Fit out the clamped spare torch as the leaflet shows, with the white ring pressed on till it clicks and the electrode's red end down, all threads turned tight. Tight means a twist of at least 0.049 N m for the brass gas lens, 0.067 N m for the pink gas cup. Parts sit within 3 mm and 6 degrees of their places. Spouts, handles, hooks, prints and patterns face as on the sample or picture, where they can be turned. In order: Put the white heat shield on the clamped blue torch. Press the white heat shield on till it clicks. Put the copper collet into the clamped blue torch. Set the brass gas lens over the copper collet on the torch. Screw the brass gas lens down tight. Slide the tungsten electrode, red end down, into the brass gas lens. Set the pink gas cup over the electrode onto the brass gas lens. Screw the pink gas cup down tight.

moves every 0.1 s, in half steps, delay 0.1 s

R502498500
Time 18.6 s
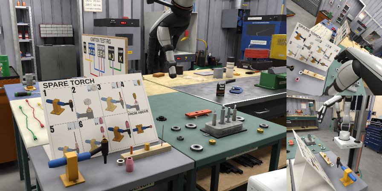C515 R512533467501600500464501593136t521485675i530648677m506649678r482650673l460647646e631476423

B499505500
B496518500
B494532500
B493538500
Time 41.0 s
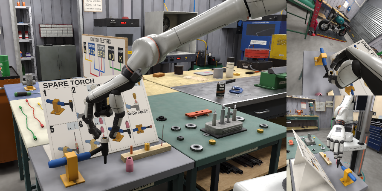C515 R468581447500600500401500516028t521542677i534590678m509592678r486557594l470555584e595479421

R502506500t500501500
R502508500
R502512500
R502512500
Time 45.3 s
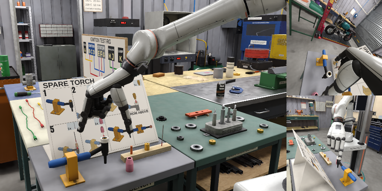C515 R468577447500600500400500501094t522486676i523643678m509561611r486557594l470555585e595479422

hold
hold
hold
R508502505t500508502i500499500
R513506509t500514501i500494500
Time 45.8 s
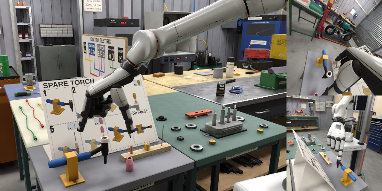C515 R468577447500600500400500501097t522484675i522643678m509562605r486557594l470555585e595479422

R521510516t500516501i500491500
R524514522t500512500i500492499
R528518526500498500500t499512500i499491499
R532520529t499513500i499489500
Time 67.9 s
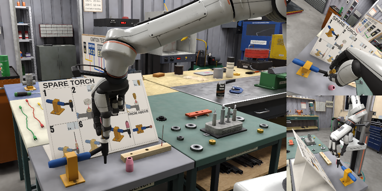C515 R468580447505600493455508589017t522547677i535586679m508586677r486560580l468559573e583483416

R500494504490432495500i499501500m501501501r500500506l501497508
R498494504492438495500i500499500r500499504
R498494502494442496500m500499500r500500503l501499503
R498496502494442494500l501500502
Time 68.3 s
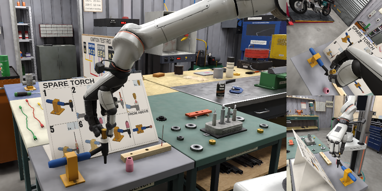C515 R468579447514599491418517555022t522545677i534588678m509588678r486558588l469556581e587482420

R498496500495442492500r500500503l501500502
R498498500497442492500r500500503
R500498498496440494500r500500503l500499502
R502498498498434496500r500499502
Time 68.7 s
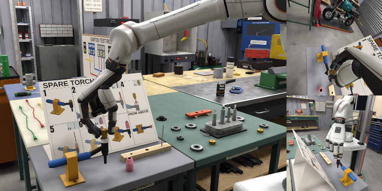C515 R467579447524597498404524513021t522545677i534588678m509588678r486558592l470556583e583484423

R502498496498432496500
R502496496498428498500l501500500
R502498496498426500500
R504498496498424500500
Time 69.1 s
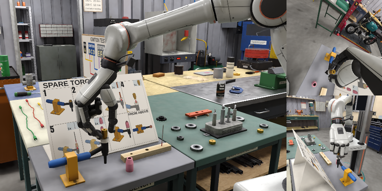C515 R467579447524597511411526462021t522545677i534588678m509588678r486557593l470555585e578487427

R506498496500420498500
R506498496500418498500
R506498496498416498500
R508500497498416498500
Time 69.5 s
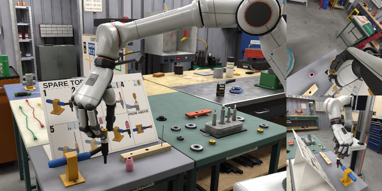C515 R467579447513596523450526418021t522545677i534588678m509588678r486557593l470555585e570492430

R508500499500412498500
R508498499500414496500
R506498498500426496500
R506500498500442496500
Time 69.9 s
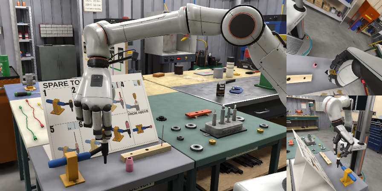C515 R468579447496596526510526404021t522545677i534588678m509588678r486557593l470555585e562498432

R504498498500468496500
hold
R504498500
hold
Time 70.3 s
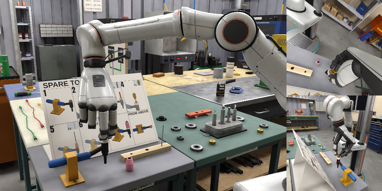C515 R468579447491597525530526408021t522545677i534588678m509588678r486557593l470555585e558502431

Rt500504500i500497500m500497500
R502498498500502500500t500506500i500495500m500496500
R502498498500504500500i500495500m500495500
R502498500500506500500t499501499i500495500m500495500
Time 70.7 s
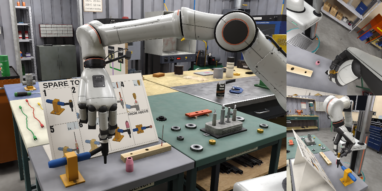C515 R468579447492597525529526408015t522548677i534584678m509585678r486557593l470555585e558502432

R502498500500506500500i500495500m500495500
R502498498500506500500i500494500m500501500
R502498500500510500500t500506499i499499499m500498499
R500498500500530502500t501513497i499497498m500496498r500501497l500501497
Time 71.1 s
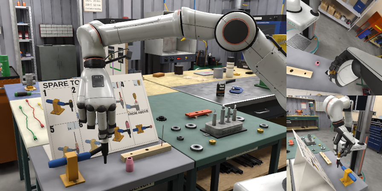C515 R468579446494597525524526406012t521547677i534579679m509583678r486557593l470555585e558502432

R498498500500552502500t501514497m500494498r500500496l501500496
R498498500500574502500t501513496i499495498m499493497r500500496l501501496
R498498500500586502500t501515496i498494498m499492497r500500496l501501496
R498498502500590502500t501516495i498493498m499491496r500500496
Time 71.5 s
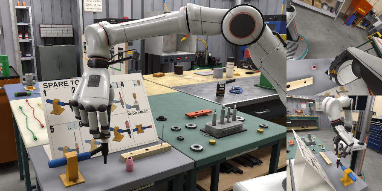C515 R468579447506597525481526405010t522550677i534580678m509583678r486557589l470556580e562498432

R498498502500588502500r500501496l500501497
R498498504500584504500r500501496l500501497
R500498504502582504500r500501496l500501497
R500498504502580502500
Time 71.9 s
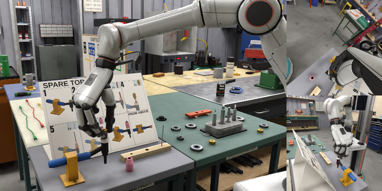C515 R467579447521597516427526437009t522550677i533580678m508583678r486558584l470558576e571491430

R500498504502576502500r499501497l500501497
R502498504502572502500
R502496504502570502500
R502498504502568502500t500515495r500502499
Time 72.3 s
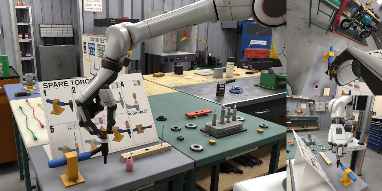C515 R467579447526597502404526488009t522550677i533580678m508583678r486559581l469559573e578486426

R504498504502568500500
R504496504502570500500
R504498504502570500500
R504498504500570498500
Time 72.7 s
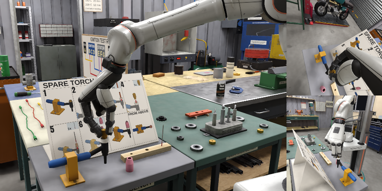C515 R467579447523597489411525539009t522551676i534580678m508583678r486560580l469559573e582484423

R506498504500574498500
R506498504500582498500
R508498503500586498500
R508498503500592498500
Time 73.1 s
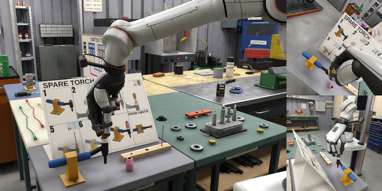C515 R467579447513597477449526582009t522550676i534580678m508583678r486560580l469559573e581484421

R510498503500600498500
R510498501498604498500
R510498501498604498500
R510498499496602498500
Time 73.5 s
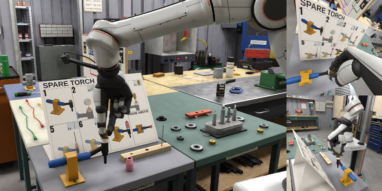C515 R467579447493597475520526594009t522550677i534580678m508582678r486560580l469559573e574488419

R508498497496604498500
R508498497496604498500t498516495r499501499
R508498495496602498500
R506498494496604500500
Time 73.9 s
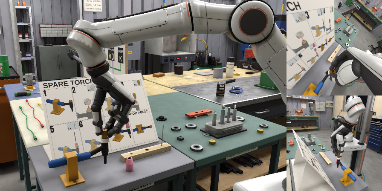C515 R468579447477597488582526551010t522550677i533579678m508582678r486561580l469559573e562496421

R505498492496604500500
R505498492496604502500
R503498492496600502500
R500498494496588502500
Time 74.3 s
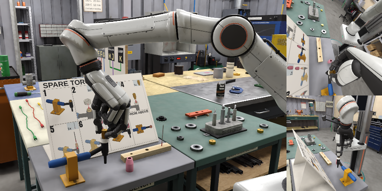C515 R468579447475597508594526477010t520549677i533578678m508582678r485561580l469559572e554505426

R500498494496574504500
R500498496498546504500
R502498498498518504500
Rt502517495i499496498
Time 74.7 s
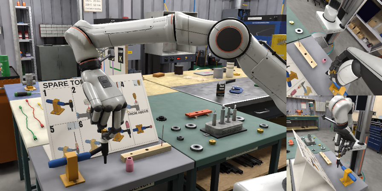C515 R468579447482597518573525436009t520549677i533578678m508582678r485561580l469559572e553506429

hold
Rt502516495m500493497
Rt500508498i500498500m500496499
R502498498500494502500t499500500i500499500m500501500
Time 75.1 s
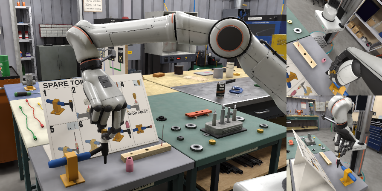C515 R468579447481597517572525436010t520549677i533578677m508582678r485561580l469559572e554506430

R502498498500492502500t500499500i500501500
R502498498500490500500t500498500i500502500m500502500
R502498500500474500500t500498500i500502500m500503500
R504498502500452500500t500497500i500503500m500504500
